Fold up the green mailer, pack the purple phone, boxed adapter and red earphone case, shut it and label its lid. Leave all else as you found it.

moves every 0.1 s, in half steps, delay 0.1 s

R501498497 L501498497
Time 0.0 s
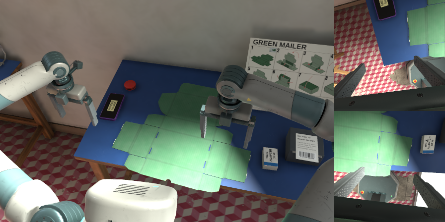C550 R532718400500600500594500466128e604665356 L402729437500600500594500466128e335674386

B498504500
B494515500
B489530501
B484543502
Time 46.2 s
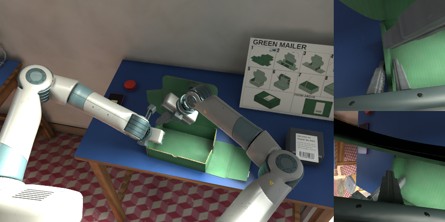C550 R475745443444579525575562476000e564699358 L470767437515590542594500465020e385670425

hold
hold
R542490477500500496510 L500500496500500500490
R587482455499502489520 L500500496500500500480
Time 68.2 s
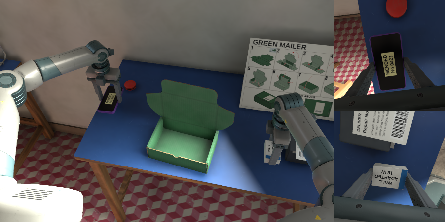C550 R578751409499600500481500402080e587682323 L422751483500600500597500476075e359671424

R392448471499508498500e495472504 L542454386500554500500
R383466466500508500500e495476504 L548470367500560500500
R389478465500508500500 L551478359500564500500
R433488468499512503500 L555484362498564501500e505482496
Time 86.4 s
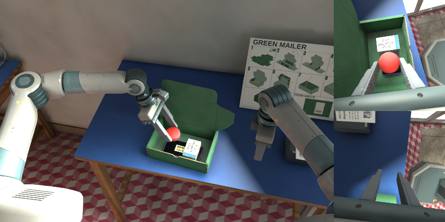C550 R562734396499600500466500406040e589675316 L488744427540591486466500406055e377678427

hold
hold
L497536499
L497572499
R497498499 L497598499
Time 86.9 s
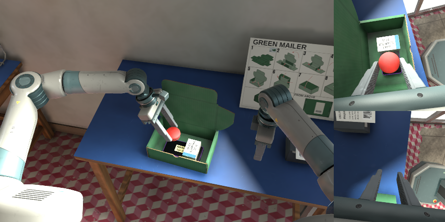C550 R562734396499600500466500406040e589675316 L488746427540591486466500406055e377681427

L497594499e511556504
L497574499e505544502
L496550497e507528501
L497524499
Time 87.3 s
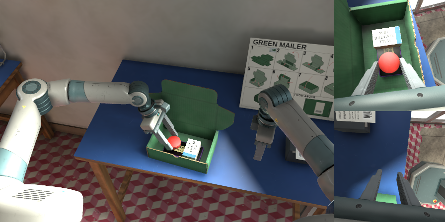C550 R562734396499600500466500406040e589676316 L488761427540591486466500406055e378689428

L496510497500500500512
L497502499
L497492499
L497450499
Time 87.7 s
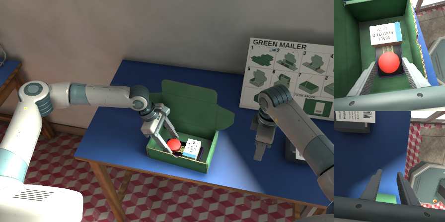C550 R562734396499600500466500406040e589676316 L488763427540591486466500406067e378689428

L497404499
L491370500501500502500e496430495
R491494500 L480362501503502505497e494418492
R463478511 L453370508507502519500e500400487
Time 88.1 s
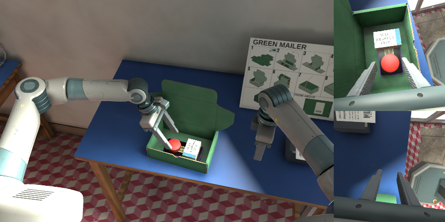C550 R562734396499600500466500406040e589675316 L488749427539591486466500406067e376680427

R430458525502500499503 L426380516512500534497
R402442537 L403388525516500546500
R392436539e457456577 L394394530518500549497
R394436543e452454579 L407404541518500549500
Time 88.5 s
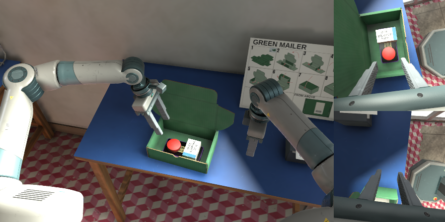C550 R553729400500600500466500406043e587673322 L479732429526596491466500406061e376666425

R405438547499500498500 L428412553514500547497
R424444558496500497500 L466428577511500541500
R448448570493500495500 L499442598506500535497e613474476
R478454587490500489500 L523472611502500526500e633502480
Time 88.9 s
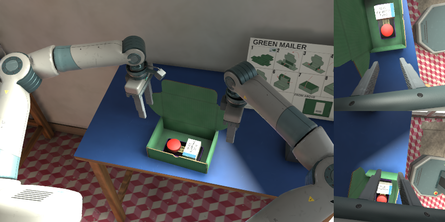C550 R537718409501600499466500406043e576663338 L466716440498600500465499406052e387652419

R504462598489500487500e410458598 L533496613501500520497
R524482604489500487500e407464592 L524508582
R532500598492500488500e415480582 L512508543503500505497
R527508569 L501504515
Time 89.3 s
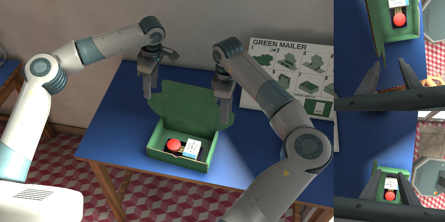C550 R537713425507599492465495406043e561657353 L471714456487599498466494406046e404654417

hold
R507502510
R503500501
hold
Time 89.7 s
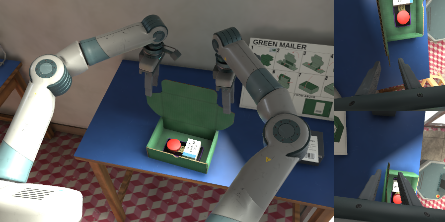C550 R540714432509599491465495406043e558658356 L471714457487599500466495406046e404654417

L499500498500500500497
R498512496500500500497 L496512497502500499494
R501534493502500499500 L491534495
R503550492502500499490 L488550495502500499492
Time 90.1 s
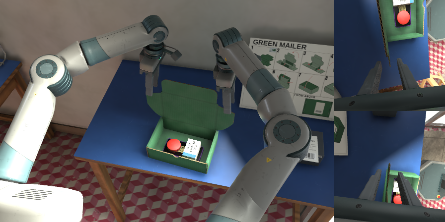C550 R540715432509599492465495406040e559659356 L471716457487599500466496406040e403655417

R503554492 L489554496
R502542495500500500468 L492542497500500500468
R500524496 L495524498
hold
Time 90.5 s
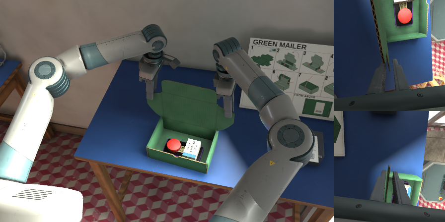C550 R541723431510599492465496406002e561662355 L470723457487599501466496406002e401658419

hold
R497508495500510500500 L496508495500490500500
R495508489497528499500 L495508489498472501500
R489508481499550498500 L492508479501448502500e502498499
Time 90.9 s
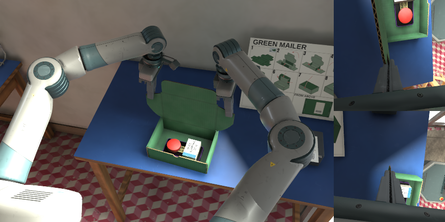C550 R541723430510599493463497407002e561662355 L470723457488599501468497405002e401658419

R482508473501570497500 L493508468503428501500e495494498
R475508468503584496500 L494508461504414500500e488490499
R469510464507594496500 L498510454507408496500e482486500
R465510466508598498500 L501512453507404496500e479482497
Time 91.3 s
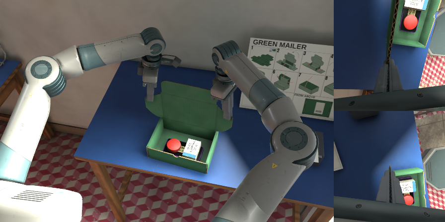C550 R539723427509599492436499423002e563661353 L469723453488599500500500400002e399656419

R462512468511600499500 L507512450508402494500e479480497
R460514473512600501500 L511514450509400491500e479482497
R456514475514600502500 L514516451510400488500e478478495
R456516479518600505500 L517516454510402484500e477476494
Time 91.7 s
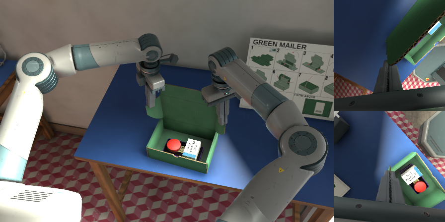C550 R532724421505600496403504475002e567659348 L470724445493600501558505419002e393651418

R456516484519598506500 L519518457509404482500e480474492
R460518486521586507500 L518518460511414481500
R466518485523570506500 L514520464514430480500
R476522483528548502500 L506524468520452481500
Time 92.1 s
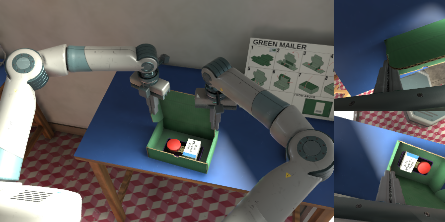C550 R526725419503600505402502522002e569657344 L473726439501600506589502454002e390646417

R481526476533526495500e525496461 L496528469527476482500
R488532470537510489500 L489534470535492485500
R489536468539502485500 L487538469539498485500
R491538469539500485500 L485540469539500485500e502468481
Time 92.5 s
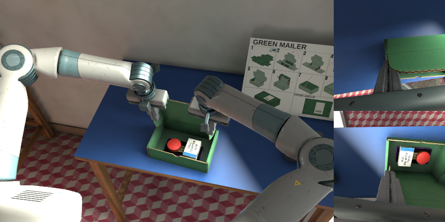C550 R522730415509596526408497540002e575657335 L473730433510596526596498472002e385639413

R489538470539498485500 L486540471540502487500
R492532475531498487500 L486534476532502489500
R494520483519498493500 L489522483519502493500
R496508491507500496500
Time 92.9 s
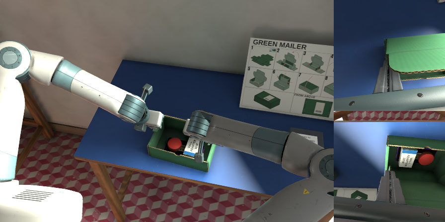C550 R521735411516588545408497538002e578659332 L472735430517588545595497470002e387635411

hold
hold
hold
L497498499500500500500
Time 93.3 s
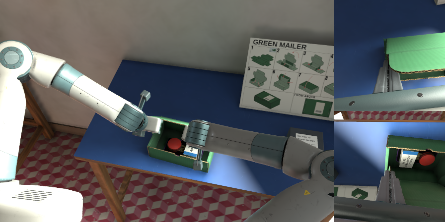C550 R521736410517586548408497538002e578660332 L472736429518586548595497469002e388635411

hold
hold
hold
L497498499499500498512
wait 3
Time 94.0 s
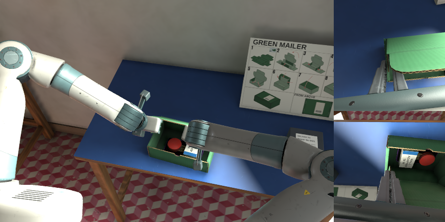C550 R521736410517586548408497538002e578660332 L472736429519586548595497469014e387635411

L498496496
L493478486500498500500
L482454473
L455444482498498501503
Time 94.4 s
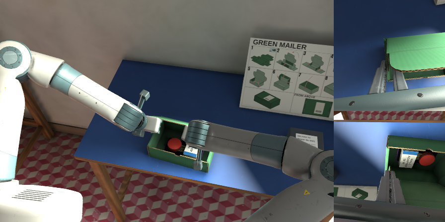C550 R521736410517586548408497538002e578660332 L471734427519586548595497469014e386633410

L427452505498502501519e416474488
L428470517495522509500
L451484518493550517516
L478492506490572525500
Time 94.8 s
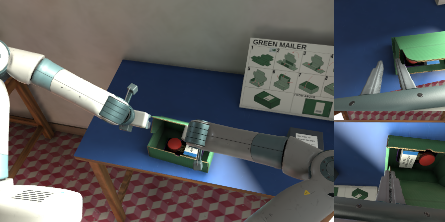C550 R521736410517586548408497538002e578660332 L461727428520587544592499460049e372630408

L492494502490584529516
L496494500488586530500
L497494499488588530517
L497494499488588530500e493536521
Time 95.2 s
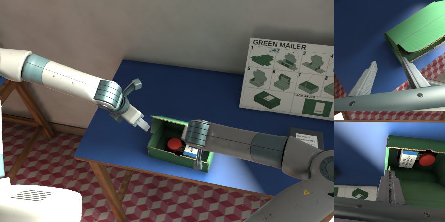C550 R521736410517586548408497538002e578660332 L460727429522593530567508426079e366633410

L497494499488590530516
L497494499488590530500
L499492498488588530516
L500494496488588530500e547530519
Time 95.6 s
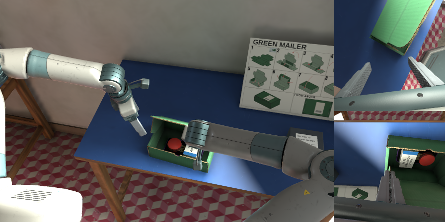C550 R521736410517586548408497538002e578660332 L460726429515598511515509402114e367641415

L504494494488588530506
L519494489490574525500
L539494483494556519500
L568496471496534511500e598506499
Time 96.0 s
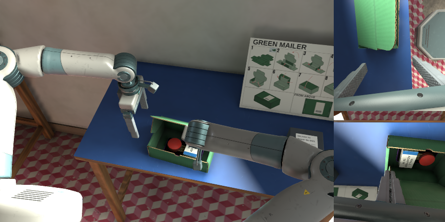C550 R521736410517586548408497538002e578660332 L462725428503600501471502404120e377644417

L595500458e611500490
L595506449
L577512449
L546512462
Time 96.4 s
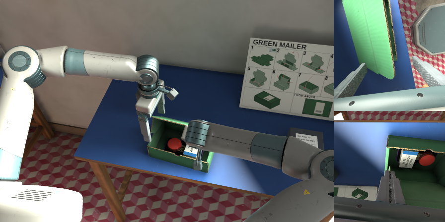C550 R521736410517586548408497538002e578660332 L476725422500600500464500407120e390644416

hold
hold
L499500498500500500500
hold
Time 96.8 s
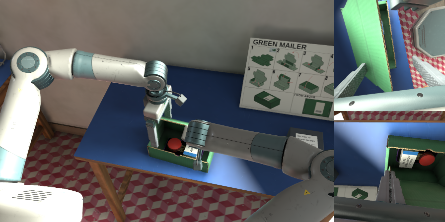C550 R521736410517586548408497538002e578660332 L480727418500600500464500407120e396644415

hold
R497500499500500500512 L497498499
hold
hold
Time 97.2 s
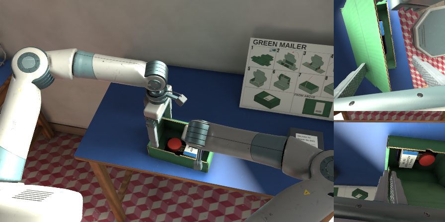C550 R521736410517586548408497538014e578660332 L480727418500600500464500407120e396644415

hold
R496486493
R491460478
R505440464501500502500
R541442456499500503503
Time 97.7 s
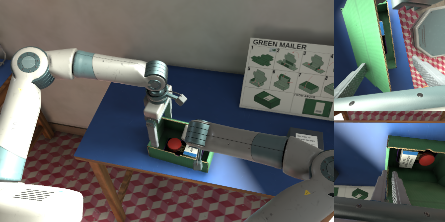C550 R521734409517586548408497538014e579658329 L480727418500600500464500407120e396644415

R565462459494502521509e552514392
R554482469484504554500
R524490481476508592506
R501488493471510614500
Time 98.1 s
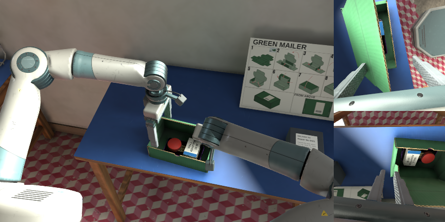C550 R529728402503590543410484540029e588663311 L480727418500600500464500407120e396644415

R491480500472512625506
R490472503471512628500
R491466504471512628506
R496460506471510628500
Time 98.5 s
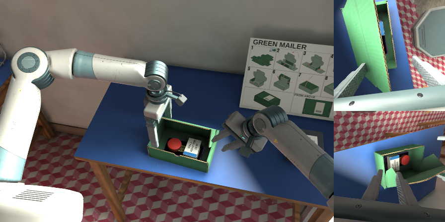C550 R528726402445578530441438552041e594679301 L480727418500600500464500407120e396644415

R497456508471510628506
R500454509471510628500e499604512
R496456511472510621503e495598516
R481460516477508603500
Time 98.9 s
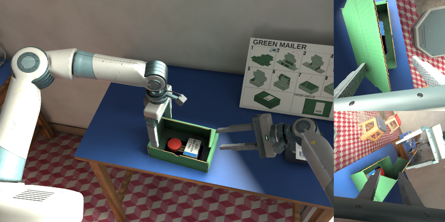C550 R528720403410535525489425565047e594692301 L480727418500600500464500407120e396644415

R461466519482506576500
R439474521489502546500
R427480520495500522496
R428486517
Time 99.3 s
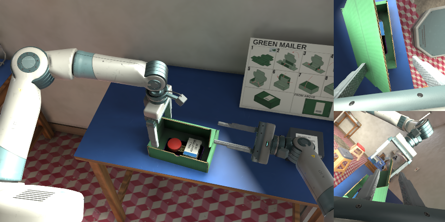C550 R523714407404491528527437573050e593704305 L480727418500600500464500407120e396644415

R440490514499500503483
R461494508
hold
hold
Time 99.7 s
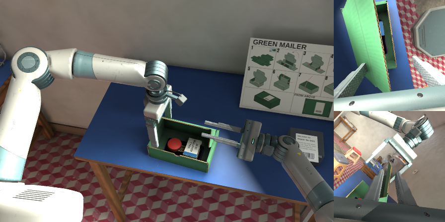C550 R515713409405488527529438573030e592705308 L480727418500600500464500407120e396644415

R496498497501500497470
R496498497504500498500
R495500494513500494500
R493508490535500485500
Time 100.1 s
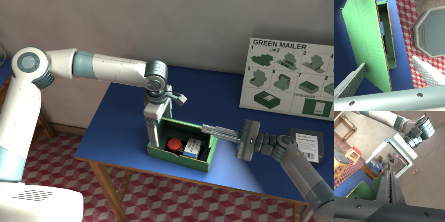C550 R514713409404489527528437573002e592705308 L480727418500600500464500407120e396644415

R489518483564500475500
R489530477592500464500e496522502
R489542477612500456500e496526497
R489550481626500452500e496530495
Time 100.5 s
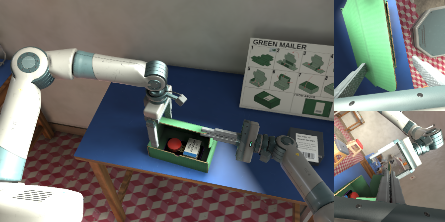C550 R513716407403493524518413545002e592708307 L480727418500600500464500407120e396644415

R493554490631500449500e495532498
R497552499631500449500
R500548509625500450500
R504540518618500453500
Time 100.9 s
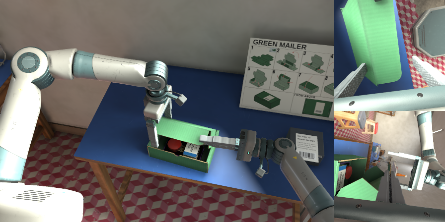C550 R512725405403503523491404475002e591714306 L480727418500600500464500407120e396645415

R504530518599502460500
hold
R498502501514502493500
R493484490459500516500
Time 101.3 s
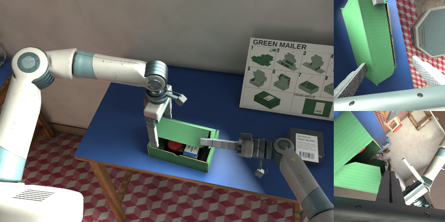C550 R513730408404510526475430433002e590717306 L480727418500600500464500407120e396644415

R491470482417500532500e504472509
R491458482393500541500
R492454488391500542500
R496458495408500534500
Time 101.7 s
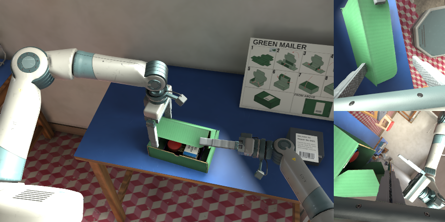C550 R513725406403504524489406469002e591712306 L480727418500600500464500407120e396644415

R498466501433498526524
R498480501461498515500
R498488501
hold
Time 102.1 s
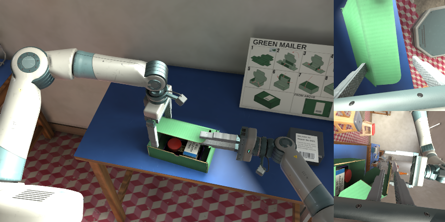C550 R513721406403499522503400506026e591710307 L480727418500600500464500407120e396644415

R507498496498500501507
R533498490
R561498483498500501507
R579498479
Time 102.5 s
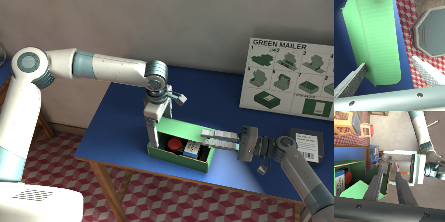C550 R515720405403498522503400508040e592710305 L480727418500600500464500407120e396644415

R574498479498500501500
R548498485
hold
hold
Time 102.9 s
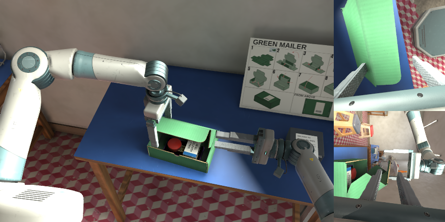C550 R527721402403498522504400509040e593710302 L480727418500600500464500407120e396644415

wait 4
R497496499
hold
hold
hold
R524518540494506465510e499462534
